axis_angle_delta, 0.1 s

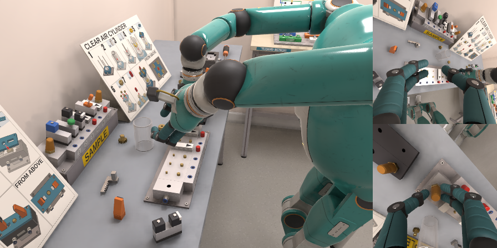R 466 57 912, 2 0 -100, -69 72 -2, 21, tips 0 -20 145, 12 19 147, -12 19 147. L 463 362 1087, 59 -49 -65, -2 -81 59, 26, tips 0 22 145, 12 -21 146, -12 -20 146. Base. Camera 293 911 1438, 18 -83 -53, -98 -21 0

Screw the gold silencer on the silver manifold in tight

right position: 0.0 0.1 0.0; rotation: -0.02 0.00 1.00 26.5; gripper: 2.1; thumb: 0.0 0.0 0.0; index: 0.0 0.0 0.0; middle: 0.0 -0.1 0.0
left position: 0.0 0.0 0.0; thumb: 0.0 -0.1 0.0; index: 0.0 0.0 0.0; middle: 0.0 0.0 0.0
base: 0.0 0.0 0.0
